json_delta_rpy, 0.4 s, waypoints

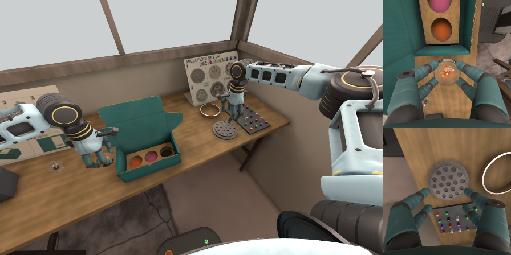R 561 -337 929, 0 0 -100, 100 0 0, 61, tips 19 -39 131, 19 39 131, -19 39 131, -19 -39 131. L 449 225 935, 0 1 -100, -100 -8 0, 28, tips 19 22 130, 19 -22 130, -19 -24 131, -19 25 131. Base. Camera 132 -21 1351, 66 -18 -73, -26 -97 0

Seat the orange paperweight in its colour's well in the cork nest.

{"right": {"position": {"x": 0.0, "y": -0.8, "z": -0.2}, "thumb": {"thumb_x": 0.2, "thumb_y": 0.3, "thumb_z": 0.0}, "index": {"index_x": 0.0, "index_y": 0.1, "index_z": 0.0}, "middle": {"middle_x": 0.0, "middle_y": 0.6, "middle_z": 0.0}, "ring": {"ring_x": 0.0, "ring_y": -0.4, "ring_z": 0.0}}, "left": {"position": {"x": 20.4, "y": -75.3, "z": -9.1}, "rotation": {"roll": -0.5, "pitch": 0.0, "yaw": 2.4}, "grip": 0.12, "thumb": {"thumb_x": 0.1, "thumb_y": -10.8, "thumb_z": -3.4}, "index": {"index_x": 0.0, "index_y": 18.3, "index_z": -6.4}, "middle": {"middle_x": 0.0, "middle_y": 22.2, "middle_z": -8.3}, "ring": {"ring_x": 0.0, "ring_y": -22.1, "ring_z": -8.2}}}
